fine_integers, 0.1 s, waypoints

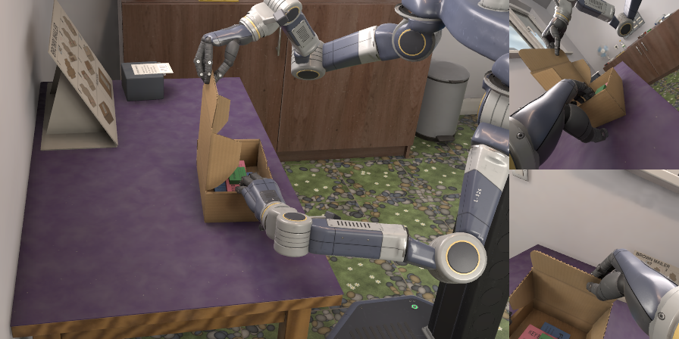R 600 -139 275, 34 33 -88, 94 -5 34, 0, tips 15 38 124, 20 50 126, 4 50 124, -13 48 122, -28 49 109. L 518 55 54, 6 -63 -78, -6 77 -63, 71, tips 15 -5 124, 21 -91 125, 4 -93 125, -13 -93 121, -27 -90 109. Base. Camera 860 1230 876, -23 -83 -51, -97 23 7
60026,-13864,27497,21382,21553,7599,0,1515,3793,12423,2009,5030,12557,399,5005,12414,-1342,4850,12174,-2765,4933,10937,51773,5499,5434,-1188,29216,-10388,7135,1515,-549,12420,2065,-9076,12486,407,-9293,12502,-1307,-9288,12097,-2735,-9034,10883,0,0,0

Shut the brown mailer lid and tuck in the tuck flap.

59073,-13859,26910,19489,20387,9305,0,1900,6842,10971,1931,3223,11789,399,4598,12212,-1217,4393,11949,-2761,4835,10838,51786,5508,4717,-1220,29440,-10128,5631,1520,-613,12421,2167,-8673,12587,407,-8392,12502,-1191,-8487,12155,-2745,-9021,10890,10,-28,-3
